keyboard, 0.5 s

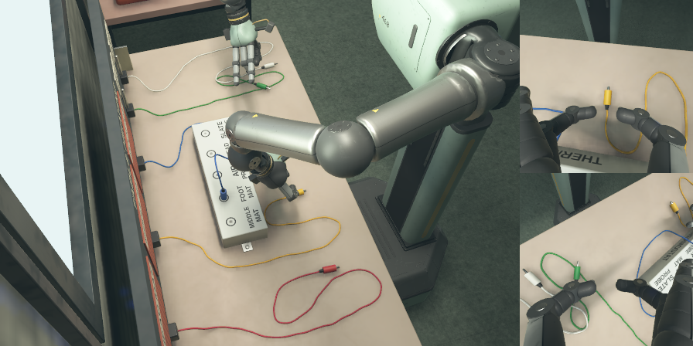R -24 1099 1138, 27 89 -36, -27 -29 -92, 25, tips 0 -23 129, 23 102 130, 0 20 130, -23 101 130. L 70 1148 772, 48 84 25, 34 8 -94, 25, tips 0 22 129, 23 -103 129, 0 -21 131, -23 -103 129. Base. Camera 1225, -1 82 57, 100 1 0

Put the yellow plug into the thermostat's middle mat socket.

R> d2 f43 w46 i6 e5 l13 L> x1
